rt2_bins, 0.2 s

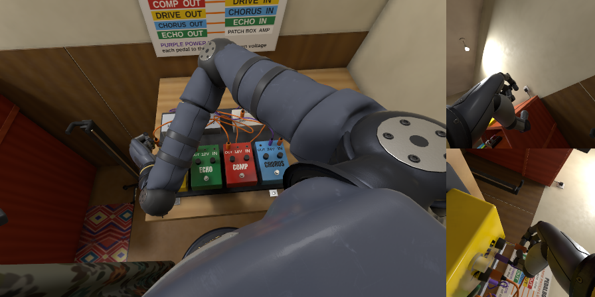R 470 -60 100, 60 -72 -35, 77 64 0, 2, tips 18 34 107, 18 56 108, 7 45 62, -10 44 55, -22 42 51. L 522 286 296, 86 0 -51, -51 0 -86, 33, tips 16 -14 110, 15 -80 110, 6 -43 74, -10 -40 66, -21 -39 60. Base. Head -35 60. Camera 104 -38 598, 40 -28 -87, -58 -82 0

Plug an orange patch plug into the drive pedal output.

0 128 128 126 128 128 128 255 128 129 127 128 128 128 128 128 128 128 128 128 128 128 128 128 128 128 128 128 128 167 128 128 128 128 128 128 128 128 128 128 128 128 128 128 128 128 128 128 128 128
